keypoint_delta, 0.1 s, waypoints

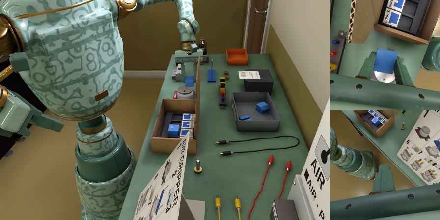R -249 308 401, 41 79 46, 74 0 -67, 0. L 65 516 933, -3 94 -33, -100 0 7, 37. Base. Camera 642, -4 58 81, 100 7 0

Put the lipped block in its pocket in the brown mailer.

R500500500502500499502500499 L465501461510499497490499501 B500500500
